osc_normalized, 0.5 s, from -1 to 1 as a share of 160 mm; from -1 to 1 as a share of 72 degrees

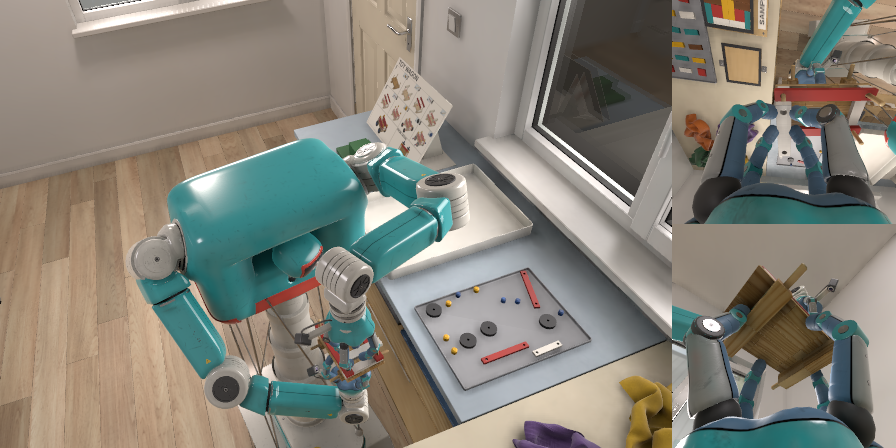R 384 0 303, -1 0 100, 100 0 1, 93, tips 0 -53 123, 39 0 123, 0 53 123, -41 0 124. L 438 -18 382, 2 1 -100, -72 -70 -2, 21, tips 0 17 122, 18 0 122, 0 -17 123, -17 0 123. Base. Camera 919 -254 1203, -66 31 -68, 48 88 -6

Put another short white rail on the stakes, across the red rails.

[0.000, 0.000, 0.000, 0.000, 0.000, 0.000, -0.24, 0.000, 0.000, 0.000, 0.000, 0.000, 0.000, 0.000, 0.000, 0.000, 0.000, 0.000, 0.000, 0.001, 0.004, -0.063, 0.000, 0.000, 0.000, 0.90, 0.000, 0.000, 0.000, 0.000, 0.000, 0.000, 0.000, 0.000, 0.000, 0.001, 0.000, -0.006, 0.000, 0.000, 0.000]
